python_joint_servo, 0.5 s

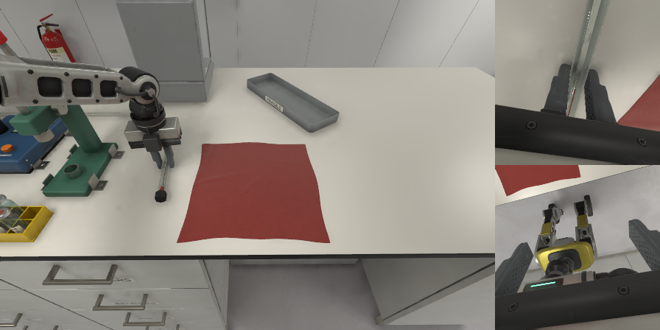R joints 161 31 -114 88 -32 109 -125, 308 -147 450, 0 0 -100, 0 -100 0, 110. L joints 99 30 -122 73 -74 67 -135, 538 212 14, 0 0 -100, 14 -99 0, 18. Torso joints 467. Base. Head 0 45. Camera 121 0 422, 71 0 -71, 0 -100 0
right.servo_j([2.808, 0.532, -1.997, 1.541, -0.551, 1.902, -2.190])
right.gripper.move(0.110)
left.servo_j([1.727, 0.532, -2.123, 1.279, -1.287, 1.166, -2.348])
left.gripper.move(0.018)
torso.move(0.467)
base.move(0.000, 0.000, 0.000)
head.move(0.000, 0.785)

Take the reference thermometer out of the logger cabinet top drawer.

left.servo_j([1.811, 0.555, -2.090, 1.310, -1.260, 1.257, -2.347])
left.gripper.move(0.012)
head.move(-0.001, 0.784)
